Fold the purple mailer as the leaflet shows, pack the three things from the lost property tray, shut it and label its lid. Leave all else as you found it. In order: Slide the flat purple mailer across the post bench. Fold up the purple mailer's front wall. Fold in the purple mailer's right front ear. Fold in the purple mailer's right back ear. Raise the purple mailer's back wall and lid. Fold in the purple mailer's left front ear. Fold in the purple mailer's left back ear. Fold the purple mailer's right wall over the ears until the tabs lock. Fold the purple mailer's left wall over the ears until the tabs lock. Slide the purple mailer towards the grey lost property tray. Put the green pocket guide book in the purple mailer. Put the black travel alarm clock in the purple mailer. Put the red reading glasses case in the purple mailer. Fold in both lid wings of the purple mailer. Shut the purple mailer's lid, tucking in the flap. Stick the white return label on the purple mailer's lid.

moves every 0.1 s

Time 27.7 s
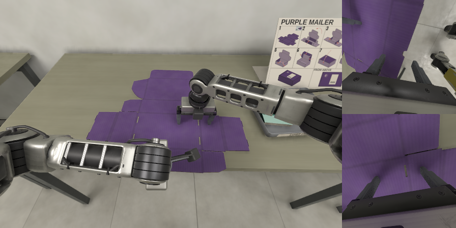C550 R524629348500600508600500497110e578561299 L493619302501593538499538407072e421576290 E500550

hold
hold
hold
R500504493
R500504490
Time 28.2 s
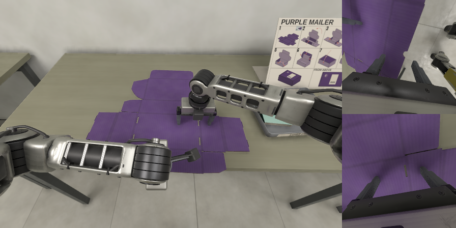C550 R524629347500600508600500497110e579561298 L493619302501593538499538407072e421576290 E500550

R500504488
R500504489
R501504492
hold
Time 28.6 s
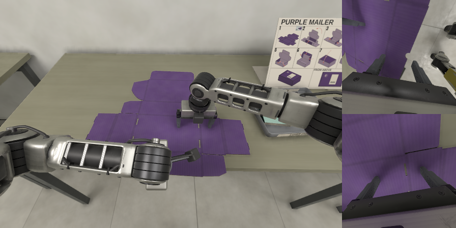C550 R524629344500600508600500497110e581562297 L493619302501593538499538407072e421576290 E500550

hold
hold
R500507498499502500500 L492520505500503500500
R500509499499505500500 L485537510500506500500
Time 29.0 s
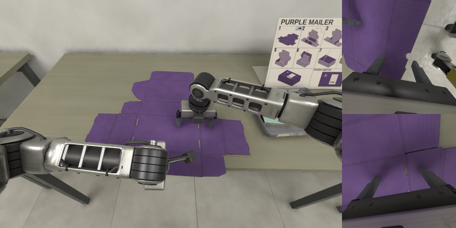C550 R523629344500600508600500496110e580562298 L490625303501593538496538407072e419576290 E500550

L488530511499505500500
R501510499 L496513510
L501503509
L501500508
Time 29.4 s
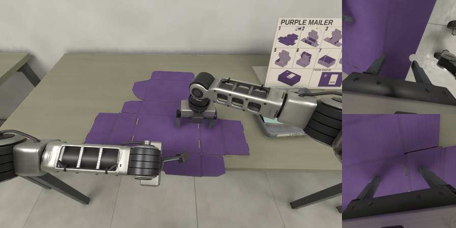C549 R524630344500600508600500495110e580562298 L489631307503593537493537407072e415576288 E500550

L501495506
L501490505
L501482506
L501473510
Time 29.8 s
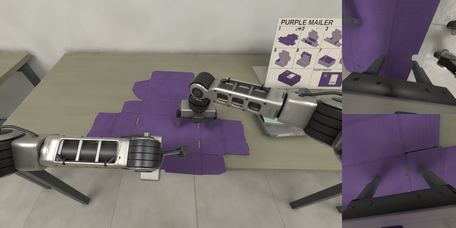C549 R524629345500600508600500494110e580562298 L489625309502593536493537407073e415574290 E500550

L502466518
L503464525
L504470535
L503478543
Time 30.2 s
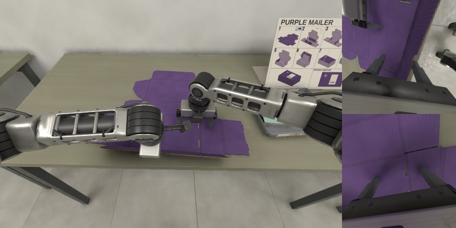C549 R524629345500600508600500493110e580562298 L490612320503593536492536407073e416568295 E500550

L503490545
L502501542e506490508
L501510533500500500500
L501514522498500500488
